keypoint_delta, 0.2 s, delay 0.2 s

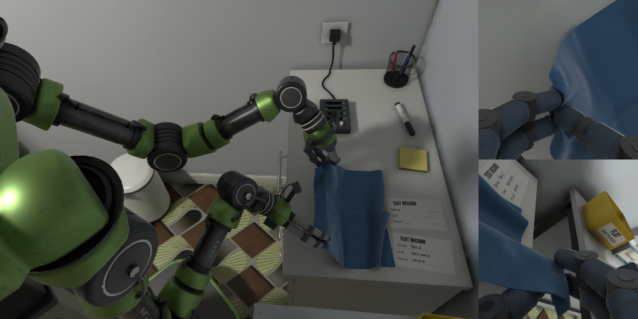R 106 816 348, 80 32 -50, -7 -79 -61, 0, tips 0 -5 147, 12 5 149, -12 6 148. L 143 817 570, 16 99 0, 69 -12 -71, 0, tips 0 6 143, 12 -7 145, -12 -7 145. Camera 1480, -9 81 59, 99 11 0

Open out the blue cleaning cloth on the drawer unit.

R461522510483522490484523489t500515493i500486494m500489495 L467531504475504502474501502t500495498i500504499m500504498
